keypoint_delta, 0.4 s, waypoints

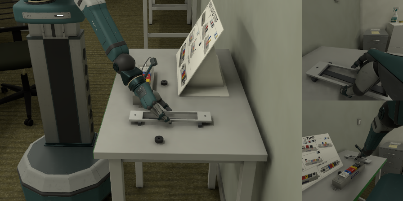R 48 664 1102, 70 71 -4, -5 0 -100, 38, tips 15 10 124, 15 81 125, 6 43 74. Base. Camera 1536, -1 48 88, 100 2 0

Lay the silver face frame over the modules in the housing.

R499497500499501483500501517t501516499i501483498m500500496 B500500500
